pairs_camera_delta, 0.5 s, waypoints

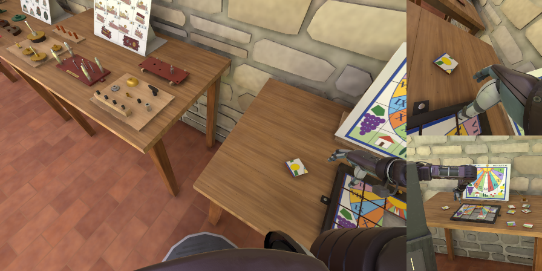R 424 109 560, 1 56 83, -24 -80 55, 75, tips 13 -4 105, 20 83 106, 5 83 105, -8 34 55, -18 33 50. Base. Camera 1432, 0 -56 -83

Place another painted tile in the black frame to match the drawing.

position x=-37 y=-12 z=+8 rotation rx=+0.0 ry=-18.8 rz=-27.2 grip=-1 thumb thumb_x=+0 thumb_y=+0 thumb_z=+0 middle middle_x=+0 middle_y=+0 middle_z=+0 ring ring_x=+0 ring_y=+0 ring_z=-1 little little_x=+0 little_y=+0 little_z=+0 | base forward=+0 left=+0 turn_left=+0.0
